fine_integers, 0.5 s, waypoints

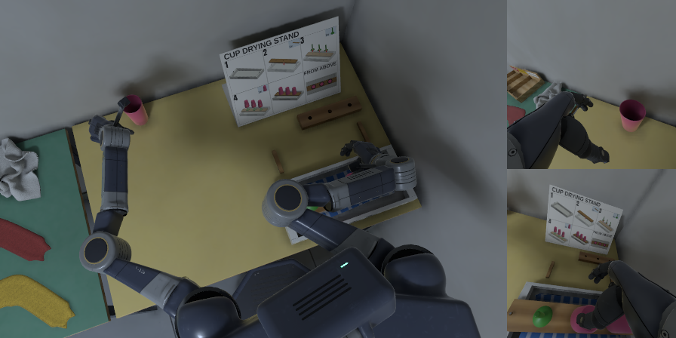R 417 -231 1054, -6 29 -95, 98 -16 -11, 68, tips 15 5 125, 24 88 126, 6 88 125, -10 40 66, -21 39 60. L 704 445 1005, 30 -19 -94, -54 -84 1, 88, tips 15 5 125, 24 -98 125, 6 -98 125, -10 -40 66, -21 -39 59. Base. Camera 107 113 2173, 30 -6 -95, -20 -98 0
41726,-23100,105436,-22008,-18372,-2069,6839,1466,495,12457,2354,8843,12563,630,8825,12541,-1013,4049,6557,-2123,3913,5960,70376,44523,100520,28723,-8343,5222,8776,1528,462,12468,2393,-9836,12523,584,-9792,12502,-972,-4038,6586,-2106,-3871,5924,0,0,0

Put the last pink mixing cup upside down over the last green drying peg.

47001,-18431,107644,-19955,-12878,-4926,6855,1472,503,12459,2352,8899,12560,626,8841,12543,-1022,4045,6515,-2090,3917,5975,70368,44526,100555,28719,-8343,5227,8804,1533,457,12471,2391,-9852,12519,582,-9807,12503,-974,-4042,6506,-2081,-3861,5920,-8,3,-1
